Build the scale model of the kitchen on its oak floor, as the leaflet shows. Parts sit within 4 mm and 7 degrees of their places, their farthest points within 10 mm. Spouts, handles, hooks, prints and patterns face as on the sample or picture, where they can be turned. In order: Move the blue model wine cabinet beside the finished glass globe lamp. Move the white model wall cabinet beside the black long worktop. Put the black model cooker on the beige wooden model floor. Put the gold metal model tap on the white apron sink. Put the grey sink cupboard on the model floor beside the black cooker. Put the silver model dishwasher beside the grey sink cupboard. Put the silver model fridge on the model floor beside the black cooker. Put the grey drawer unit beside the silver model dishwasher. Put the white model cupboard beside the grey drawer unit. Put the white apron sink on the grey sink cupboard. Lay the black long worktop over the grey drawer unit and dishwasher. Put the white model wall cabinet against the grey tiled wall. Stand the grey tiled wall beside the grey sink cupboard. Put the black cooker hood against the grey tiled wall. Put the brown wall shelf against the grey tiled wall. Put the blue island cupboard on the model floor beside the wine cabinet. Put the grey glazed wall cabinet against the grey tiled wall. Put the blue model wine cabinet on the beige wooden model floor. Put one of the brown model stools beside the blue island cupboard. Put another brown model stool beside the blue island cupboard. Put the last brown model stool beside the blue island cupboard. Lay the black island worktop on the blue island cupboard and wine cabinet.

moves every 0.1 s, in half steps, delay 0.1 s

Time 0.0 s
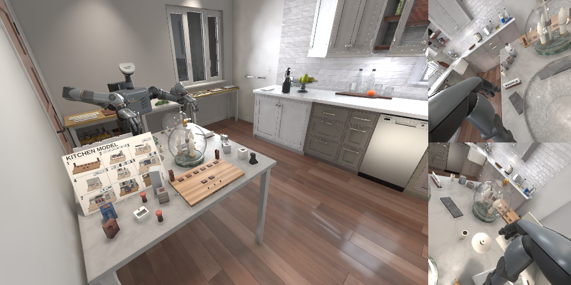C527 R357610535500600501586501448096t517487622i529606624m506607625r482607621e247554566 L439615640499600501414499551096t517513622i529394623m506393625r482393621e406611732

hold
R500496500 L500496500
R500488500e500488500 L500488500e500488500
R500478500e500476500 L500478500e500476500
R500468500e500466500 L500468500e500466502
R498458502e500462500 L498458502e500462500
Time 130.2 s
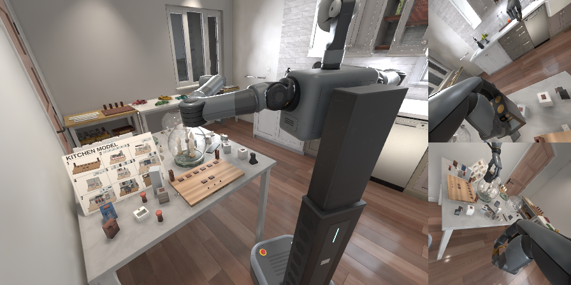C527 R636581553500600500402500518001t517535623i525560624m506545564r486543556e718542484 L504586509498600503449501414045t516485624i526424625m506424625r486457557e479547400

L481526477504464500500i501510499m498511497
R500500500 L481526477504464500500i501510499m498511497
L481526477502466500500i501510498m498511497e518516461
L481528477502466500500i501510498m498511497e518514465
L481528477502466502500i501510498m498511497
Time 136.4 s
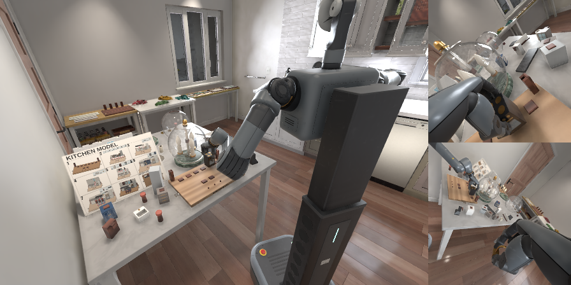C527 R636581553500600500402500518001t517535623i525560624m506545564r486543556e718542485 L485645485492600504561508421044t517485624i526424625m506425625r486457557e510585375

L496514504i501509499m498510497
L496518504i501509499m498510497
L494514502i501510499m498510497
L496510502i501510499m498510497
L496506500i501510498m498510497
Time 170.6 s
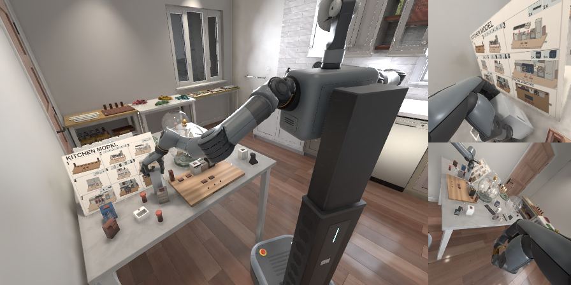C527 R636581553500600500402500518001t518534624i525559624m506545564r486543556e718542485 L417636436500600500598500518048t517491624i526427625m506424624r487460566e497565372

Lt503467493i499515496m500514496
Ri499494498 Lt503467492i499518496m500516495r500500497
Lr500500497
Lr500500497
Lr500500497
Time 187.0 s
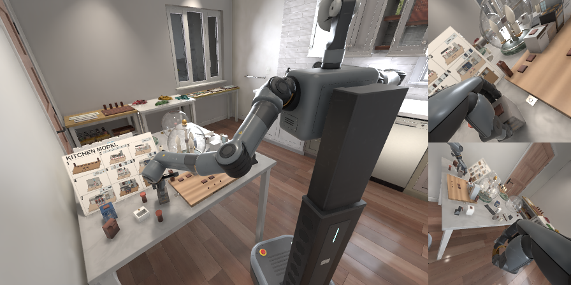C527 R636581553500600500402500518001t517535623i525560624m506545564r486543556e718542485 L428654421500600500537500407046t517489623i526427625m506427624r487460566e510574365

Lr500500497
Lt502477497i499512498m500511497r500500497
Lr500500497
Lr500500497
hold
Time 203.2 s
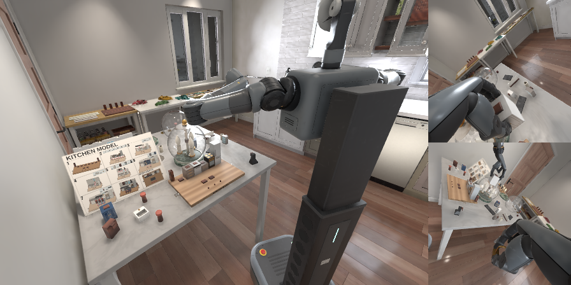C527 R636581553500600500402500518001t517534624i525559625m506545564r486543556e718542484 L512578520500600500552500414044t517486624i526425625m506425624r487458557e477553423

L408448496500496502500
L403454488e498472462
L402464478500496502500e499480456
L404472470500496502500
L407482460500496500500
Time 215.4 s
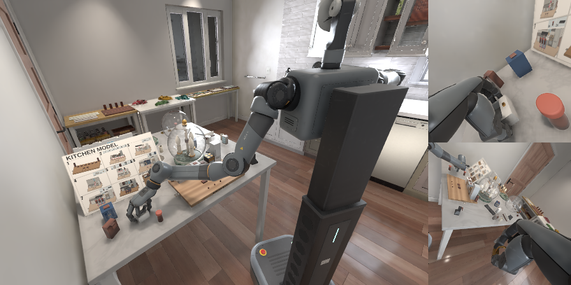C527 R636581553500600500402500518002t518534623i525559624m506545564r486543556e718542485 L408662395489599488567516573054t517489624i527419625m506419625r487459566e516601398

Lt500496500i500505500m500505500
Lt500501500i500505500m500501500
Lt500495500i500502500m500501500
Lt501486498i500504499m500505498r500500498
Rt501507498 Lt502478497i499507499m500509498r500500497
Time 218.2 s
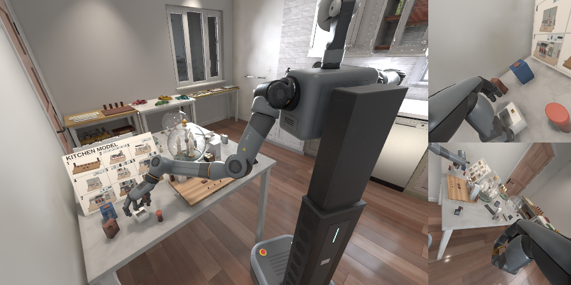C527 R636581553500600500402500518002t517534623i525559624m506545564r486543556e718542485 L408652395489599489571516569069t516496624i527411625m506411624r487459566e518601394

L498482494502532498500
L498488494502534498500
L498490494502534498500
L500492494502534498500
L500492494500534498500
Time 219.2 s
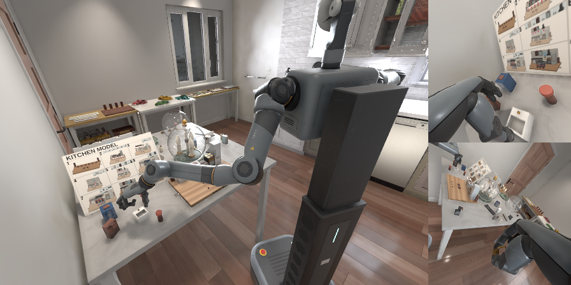C527 R636581553500600500402500518002t517534623i525559624m506545564r486543556e718542485 L407646393489599498599512511069t516496624i527411625m506410624r487459566e523593374

L498496494502532500500
L498498494500532500500
L498498494500534502500
L496498496502534502500
L498500496502534500500
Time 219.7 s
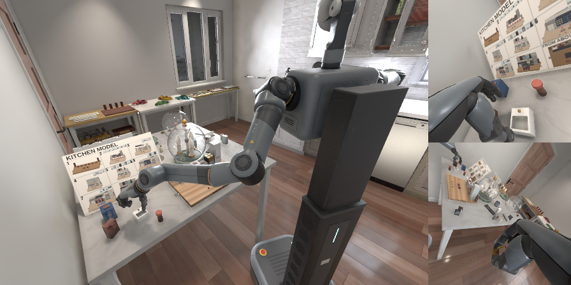C527 R636581553500600500402500518002t517534623i525559624m506545564r486543556e718542485 L406645391488599502597512479069t516496624i527411625m506410624r487459566e521582364

L498500496502534500500
L498500494502532502500
L498500494500532502500
L500502494500532502500
L498500494500530502500
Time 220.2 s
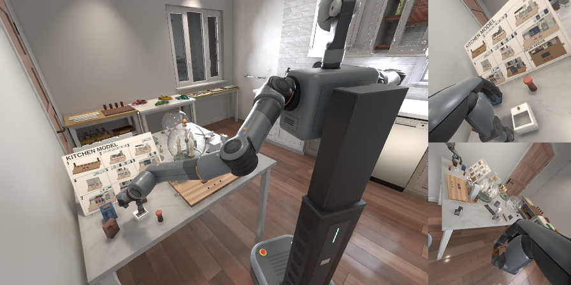C527 R636581553500600500402500518002t517534623i525559624m506545564r486543556e718542485 L406646389488599507585513450069t516496624i527411625m506410624r487459566e513568359

L498500496502526502500e487510515
Rt500507498 L500502498502522502500
L500502500500514502500
L500502500500508500500
L502502500500504500500
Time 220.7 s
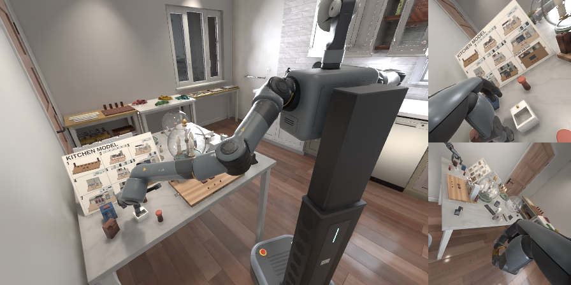C527 R636581553500600500402500518001t516534623i525559624m506545564r486543556e718542485 L405646389488599511574516434069t516496624i527411625m506410624r487459566e510570362

L500500498500502500500
L500500498
hold
Rt503507498
hold
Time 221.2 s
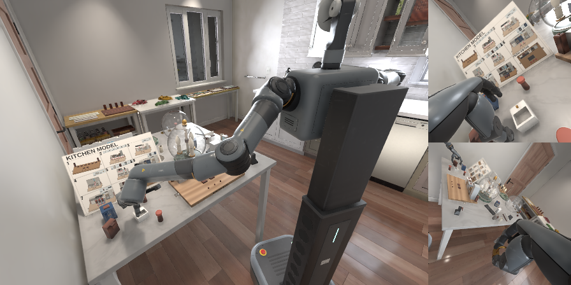C527 R636581553500600500402500518001t516534623i525559624m506545564r486543556e718542485 L405646389488599511573516433069t516496624i527411625m506410624r487459566e509571363

hold
L513516515
L524532529498502500500
L516548525
L503556516
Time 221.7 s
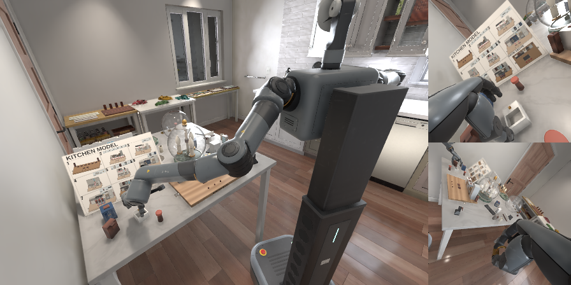C527 R636581553500600500402500518001t517534623i525559624m506545564r486543556e718542485 L409651393488599510572515432069t516496624i527411625m506410624r487459566e511572363

L499552510
L496538506
L496522502
L498510500
hold
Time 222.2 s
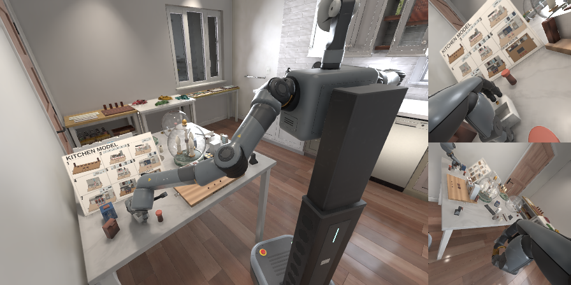C527 R636581553500600500402500518001t517534623i525559624m506545564r486543556e718542485 L408662395489599510572515432069t516496624i527411625m506410624r487459566e509579370

hold
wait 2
Lt500495500i499506500m500505500
hold
Lt500495500i499506500m500505500
Lt500495500i499505500m500505500
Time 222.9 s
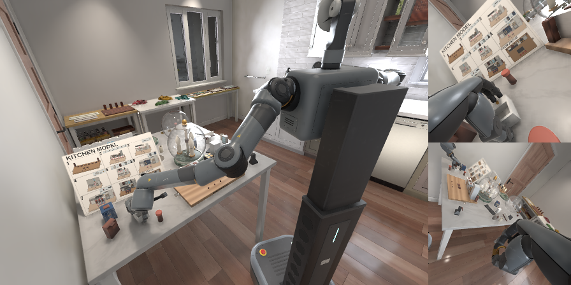C527 R636581553500600500402500518001t517534623i525559624m506545564r486543556e718542485 L408662395488599510572515432062t516493624i527415625m506414624r487459566e508579370

Li499505500m500505500
Lt500496500i500505500m500505500
Lt500496500i500505500m500505500
Lt500501500i500500501m500505500
Lt501499500i500501500m500501500
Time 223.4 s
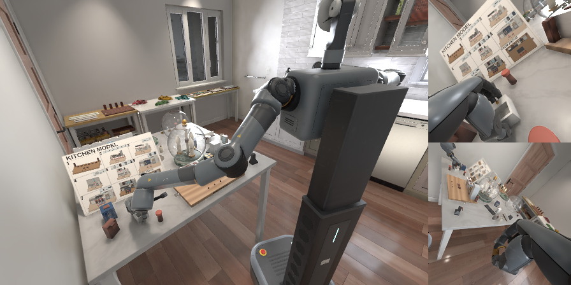C527 R636581553500600500402500518001t517534623i525559624m506545564r486543556e718542485 L408662395488599510572515432050t516488624i526422625m506421625r487459566e508579370

Lt501491499i500504499m500503499r500500499
Lt501481498i499508498m500506498r500500497
Lt501477497i499510499m500509498
Lr500500497
Lt502478497i499512499m500511498r500500497
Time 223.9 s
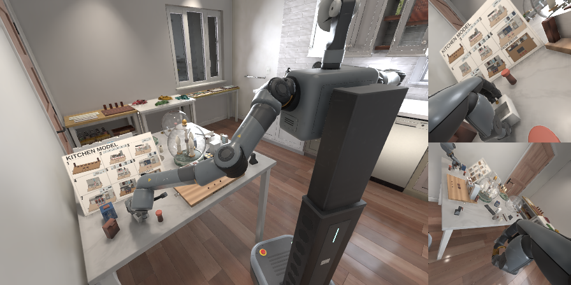C527 R636581553500600500402500518001t517534623i525559624m506545564r486543556e718542485 L408662395489599510572515432047t516486624i526422625m506422624r487459564e508579370

Li499512498
Lt502478496r500500497
hold
L500488500r500499497
L502466500
L506444508e512462461
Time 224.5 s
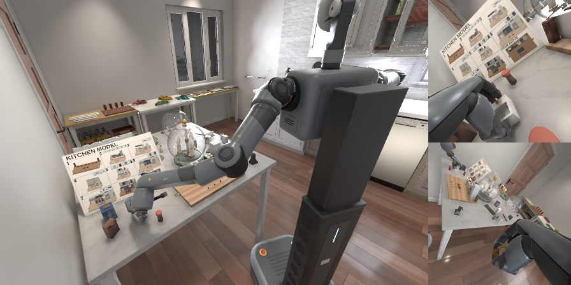C527 R636581553500600500402500518001t517534623i525559624m506545564r486543556e718542485 L408661395489599510572515432047t516486624i526423625m506423625r487459559e509578369

L515428519500502500500r500499498e515448451
L528424536
L543432553500504500500e531460454
L552444567e544496469
L557454573502504500500e553532487
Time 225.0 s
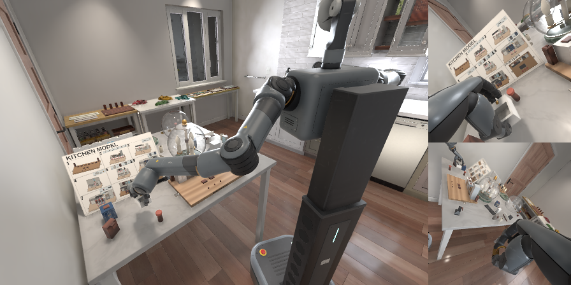C527 R636581553500600500402500518001t517534623i525559624m506545564r486543556e718542485 L414643402489599510571515431047t516486624i526423625m506423625r486458556e514566357

L559460574502504500500e552542495
L561468574500504500500e540530497
L563474576
L563476578500504498500
L563480578500504498500
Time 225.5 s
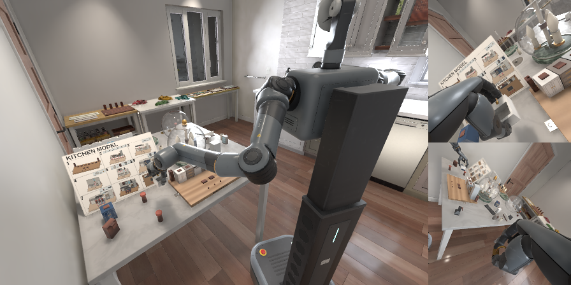C527 R636581553500600500402500518001t517534623i525559624m506545564r486543556e718542485 L430633422488599510569515429047t516486624i526423625m506423625r486458556e527574355

L563482578500504500500
L563484578500504500500
L563486578500504500500
L563488578500504500500
L563490578500504498500
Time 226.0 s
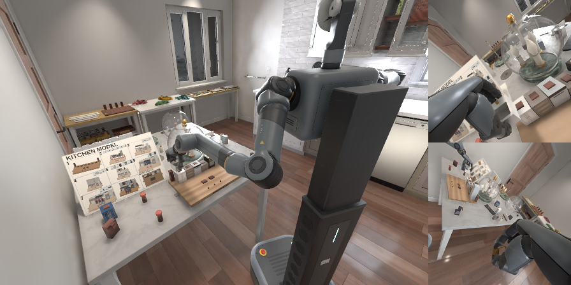C527 R636581553500600500402500518001t517534623i525559624m506545564r486543556e718542485 L447627444489599510567515427047t516486624i526423625m506423625r486458556e532582359

L565492580500504498500
L565494582500506500500
L565498580
L563504578500504498500
L552520565502504498500
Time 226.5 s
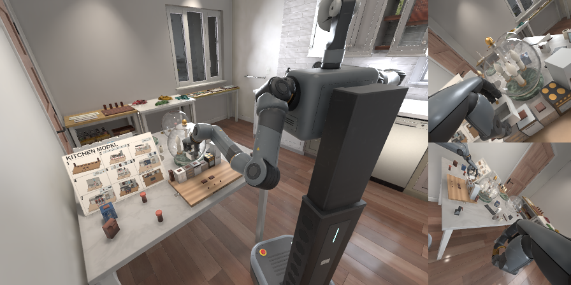C527 R636581553500600500402500518001t517534623i525559624m506545564r486543556e718542485 L465625466489599510564515425047t516486624i526423625m506423625r486458556e533592368

L533544542
L517552519500502500500
L506546506
L500534498
L500520498
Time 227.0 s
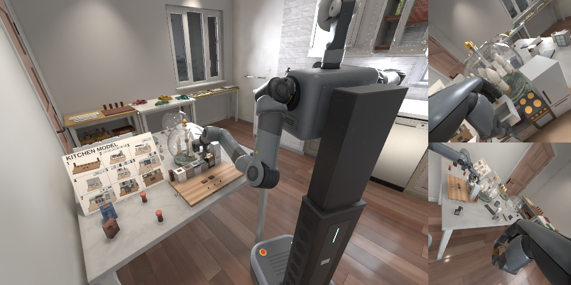C527 R636581553500600500402500518001t517534623i525559624m506545564r486543556e718542485 L473635477490599510562514423047t516486624i526423625m506423625r486458556e536598375

L500512498
L500506500
hold
hold
L502502504498498498500
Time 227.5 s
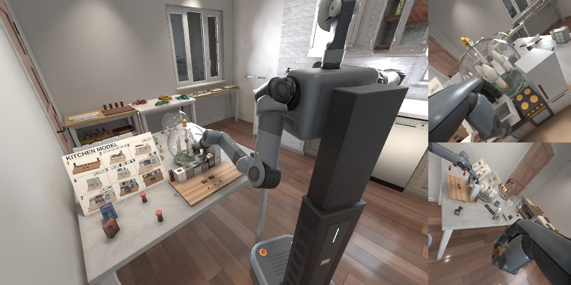C527 R636581553500600500402500518001t517534623i525559624m506545564r486543556e718542485 L473638477490599511562515423047t516486624i526423625m506423625r486458556e537598375

L505504510496498496500
L505502510496498498500
L504502508496500498500
L504504504
L502506500
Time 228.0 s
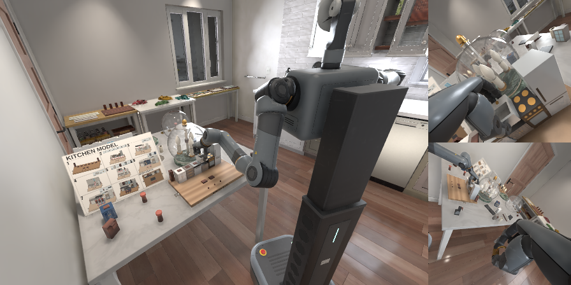C527 R636581553500600500402500518001t517534623i525559624m506545564r486543556e718542485 L474639479492599507563511423047t516486624i526423625m506423625r486458556e536600378

L500514500
L500518500
L500514500
hold
hold
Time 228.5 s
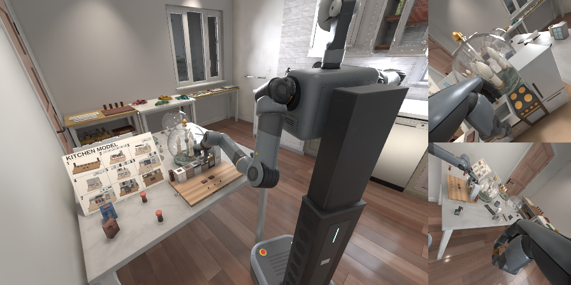C527 R636581553500600500402500518001t517534623i525559624m506545564r486543556e718542485 L475643478492599507563511423047t516486624i526423625m506423625r486458556e537600378

hold
L498502500
L498506500498500498500
L498508500
R500500500 L498510500
L500514500
L500514502t503478496m500510497
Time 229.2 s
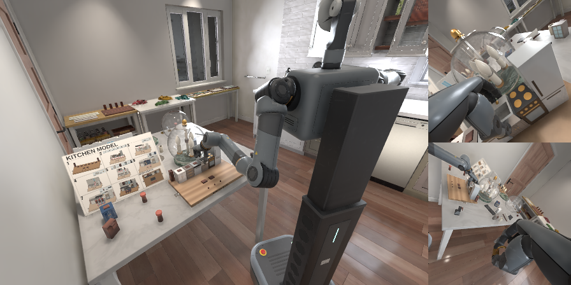C527 R636581553500600500402500518001t517534623i525559624m506545564r486543556e718542484 L474644478493600507563510423047t516486624i526423625m506423625r486458556e537600378

L500510502
L500512502
hold
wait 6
L500508500t502487499i500506500m500506499
Rt503508498 L498504500500500500500t500499500i500501500m500501500
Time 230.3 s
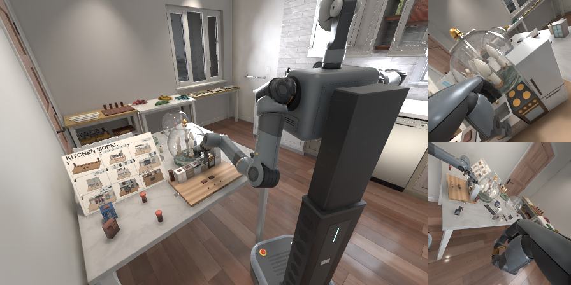C527 R636581552500600500402500518001t517534623i525559624m506545564r486543556e718542484 L474645478492599507563510423047t516486623i526423625m506423624r486458556e537600378

L498502500t500501500i500499500m500499500
Lt500501500i500499500m500498500
Lt500501500i500498500m500497500
Lt500502500i500497500m500497500
Lt500507500i501492500m500490500r500501503
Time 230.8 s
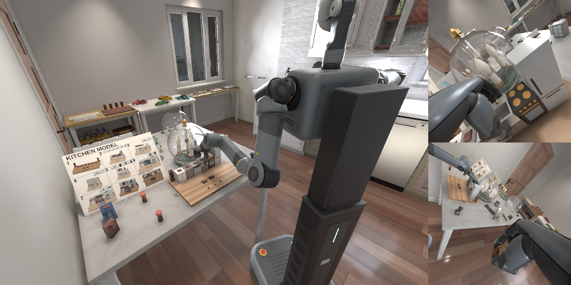C527 R636581553500600500402500518002t518534623i525559624m506545564r486543556e718542484 L474645478492599507563511423051t516489623i526421625m506422625r486458556e537600378

R498500502 L498498500t501507500i501492500m500487499r500501505
L498478502t501504500m500487499r500501505
L498452504m500489499r500501506
L498428506t500499500m500491499r500501505
R500502502 L501414508r500501504
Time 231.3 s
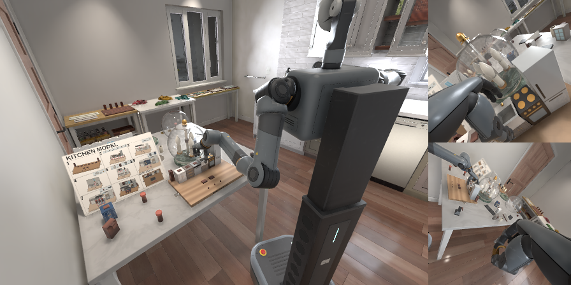C527 R636581552500600500402500518002t518534623i525559624m506545564r486543556e718542485 L474639477492599508564511424067t517495623i527413625m506410624r487459563e537600377

L502402508m500497499
L509396509r500500501
L523402517498496498500m500504501
L538414528500492498500m500505501
L555432545500490498500
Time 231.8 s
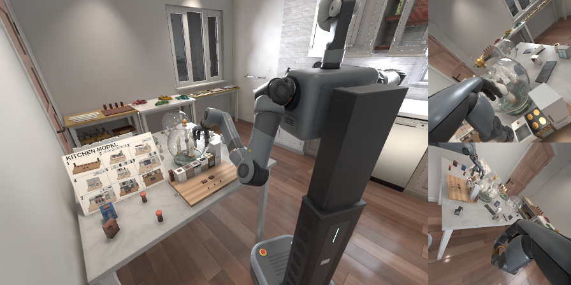C527 R636581553500600500402500518002t518534623i525559624m506545564r486543556e718542484 L476615480492599507565510424068t517494623i527413625m506407624r487460566e528599380

L564446558498488498500e459518575
L563460572498488496500m500501500e458516591
L559474580498486496500
Rt501507498 L552486589498484496500
L542494594498484496500
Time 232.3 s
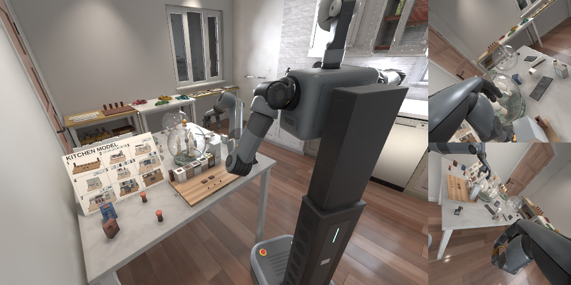C527 R636581553500600500402500518002t518534623i525559624m506545564r486543556e718542484 L492601497494600505573508432066t517494623i527413625m506412624r487460566e519603401

L530502598500484494500
L518512601500482494500
L504524600500484496500
L492534597498484498500
L484546589500486498500
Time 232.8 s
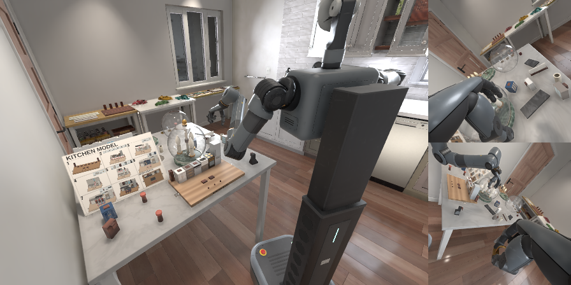C527 R636581553500600500402500518001t517534623i525559624m506545564r486543556e718542484 L499604526497600502584503446066t517494623i527413625m506412624r487460566e518603432

L477556582500488498500e501484554
L472570572500490498500e501484542
L472580560502492498500e504488532
L475592546502494498500
L478598535502494498500
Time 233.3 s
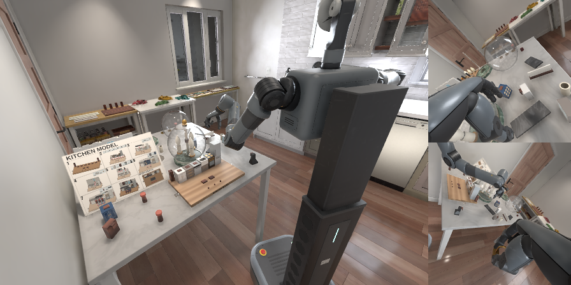C527 R636581553500600500402500518001t517534623i525559624m506545564r486543556e718542484 L493622546499600500590501456066t517494623i527413625m506412624r487460566e519599447

L483598523
L491594513502498500500
L494578504
L496556500
L498536498
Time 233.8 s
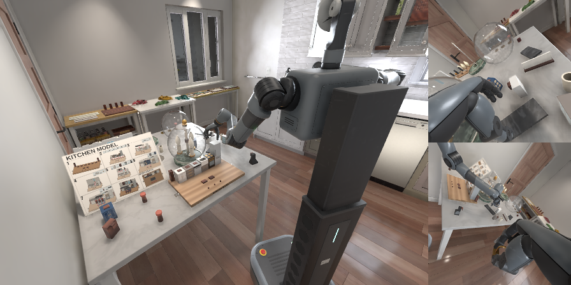C527 R636581553500600500402500518001t517534623i525559624m506545564r486543556e718542484 L490645552499600500591501458066t517494623i527413625m506412624r487460566e522598451

L500520498
L500510498
hold
hold
L500500500
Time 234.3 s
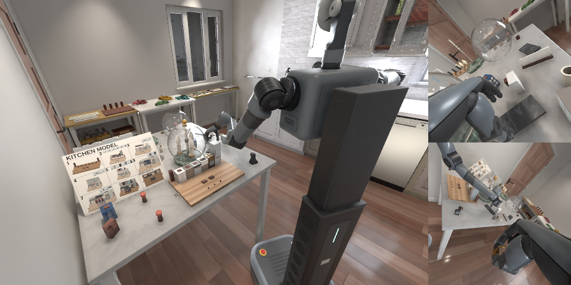C527 R636581553500600500402500518001t517534623i525559624m506545564r486543556e718542485 L490649552499600500591501458066t517494623i527413625m506412624r487460566e523599450

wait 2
L500520500
L502542500500502500500
L502552500
L500552500
L500542500
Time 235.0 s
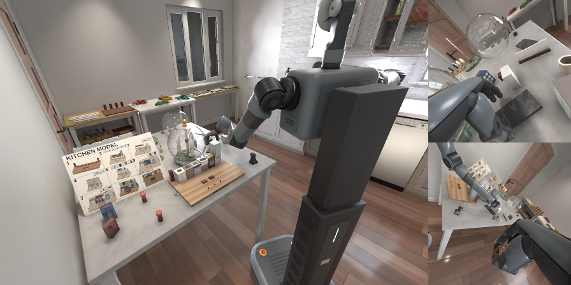C527 R636581553500600500402500518001t517534623i525559624m506545564r486543556e718542485 L490658552499600500590501457066t517494623i527413625m506412624r487460566e524599451

L500530498
L500516500
L500510500
hold
hold
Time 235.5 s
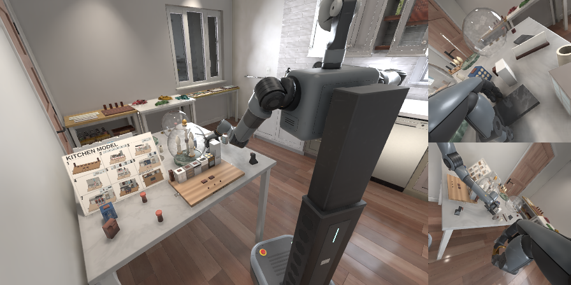C527 R636581552500600500402500518001t517534623i525559624m506545564r486543556e718542485 L490663552499600501590501457066t516495623i527413625m506412624r487460566e525598453

hold
L502506500t501494500i500505500m500505500
L502504500
hold
L500506500t501494500i500505500m500505500
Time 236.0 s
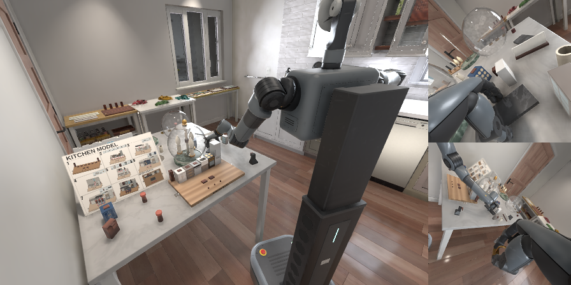C527 R636581553500600500402500518001t517534623i525559624m506545564r486543556e718542485 L490663552499600500590501457062t516493623i527416625m506415624r487460566e525598453

L500508500t501494500m500505500
Li500505500m500505500
L498510498t501494501i500505500m500505500
Lt501494501i500505500m500505500
L496508498i500505500m500505500
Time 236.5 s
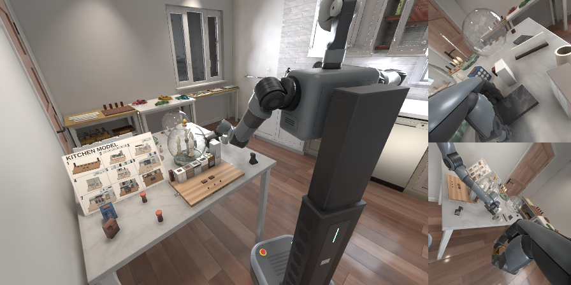C527 R636581552500600500402500518001t517534623i525559624m506545564r486543556e718542484 L491663552499600501590501457053t516492623i526422625m506422624r487460566e525598453

L496506498i499506500m500505500
Lt501499500m500499500
Lt501499500i500503500m500499500
Lt501491499i500503499m500503499r500500499
Lt502483498i500506498m500508498r500500497
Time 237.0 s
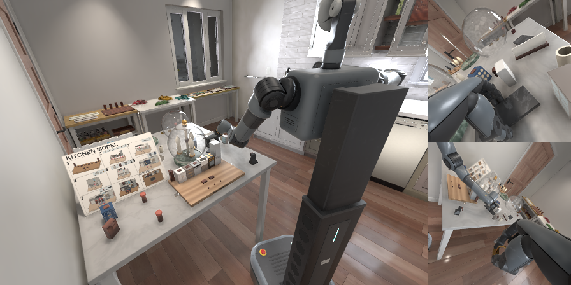C527 R636581553500600500402500518001t517534623i525559624m506545564r486543556e718542484 L490663552499600501590501457051t516492624i526426625m506424625r487460566e525598453

Lt502476497i499510498m500510497
L498504498t502478498m500508498r500500497
Lt502477498i499510499m500509498r500500497
Li499510498r500500497
L496500498r500500497
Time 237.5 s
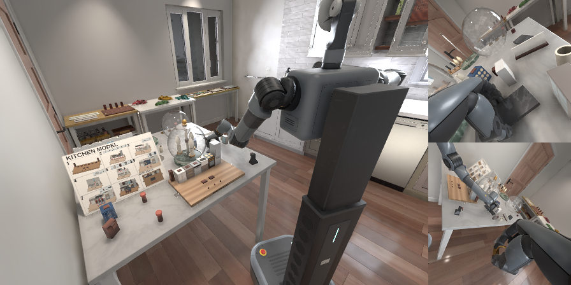C527 R636581553500600500402500518001t517534623i525559624m506545564r486543556e718542484 L491663552499600501590501457047t516490623i526427625m506427624r487460562e525599453

L500480500t502477497r500500497e490500495
L506454500
L518430495498498500500
L525418486m500510497r500499499
L531408478498500502500
